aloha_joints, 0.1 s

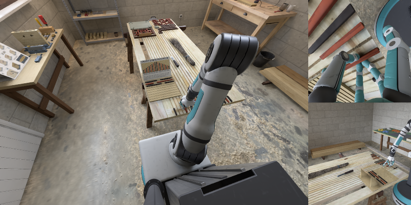R joints 33 26 131 4 18 -126, 401 -216 764, 8 -3 -100, 1 100 -3, 11, tips 0 -14 146, 89 -29 145, 8 11 145, -8 11 145, -97 -31 142. Torso joints 604. Base. Head -15 56. Camera 10 168 1538, 54 -14 -83, -26 -97 0
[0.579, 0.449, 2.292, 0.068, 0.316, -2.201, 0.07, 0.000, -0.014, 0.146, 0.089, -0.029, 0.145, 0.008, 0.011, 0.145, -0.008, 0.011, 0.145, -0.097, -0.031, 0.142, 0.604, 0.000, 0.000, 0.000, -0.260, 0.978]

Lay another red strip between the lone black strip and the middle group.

[0.578, 0.449, 2.294, 0.067, 0.311, -2.200, 0.00, 0.000, -0.009, 0.143, 0.089, -0.029, 0.145, 0.008, 0.007, 0.144, -0.008, 0.007, 0.144, -0.099, -0.032, 0.141, 0.604, 0.000, 0.000, 0.000, -0.257, 0.978]
